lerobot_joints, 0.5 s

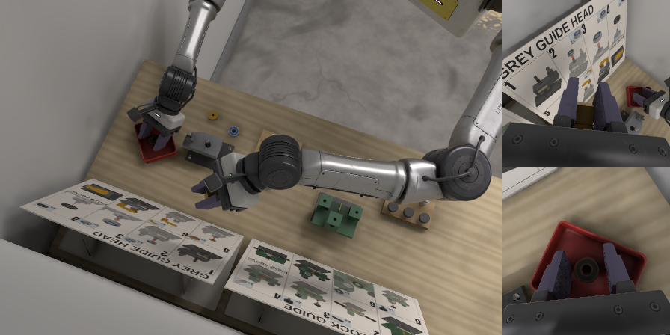R joints 45 31 -53 72 -150 47 33, 703 -262 27, 69 7 -72, 10 -100 0, 42. L joints 80 19 -71 73 -126 49 27, 750 25 321, 72 -42 -56, -51 -86 0, 22. Torso joints 485. Camera 859 267 1237, -22 -23 -95, -71 71 0
{"right_j1.pos": 45.0, "right_j2.pos": 31.5, "right_j3.pos": -52.9, "right_j4.pos": 71.8, "right_j5.pos": -150.0, "right_j6.pos": 47.1, "right_j7.pos": 32.5, "right_grip.pos": 45, "left_j1.pos": 80.1, "left_j2.pos": 18.9, "left_j3.pos": -71.5, "left_j4.pos": 72.7, "left_j5.pos": -126.2, "left_j6.pos": 49.3, "left_j7.pos": 27.0, "left_grip.pos": 23, "t1.pos": 484.9}

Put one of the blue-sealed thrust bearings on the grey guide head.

{"right_j1.pos": 48.1, "right_j2.pos": 37.9, "right_j3.pos": -53.1, "right_j4.pos": 84.9, "right_j5.pos": -141.6, "right_j6.pos": 51.4, "right_j7.pos": 28.0, "right_grip.pos": 45, "left_j1.pos": 80.0, "left_j2.pos": 18.9, "left_j3.pos": -71.5, "left_j4.pos": 72.8, "left_j5.pos": -126.3, "left_j6.pos": 49.3, "left_j7.pos": 27.1, "left_grip.pos": 0, "t1.pos": 485.6}
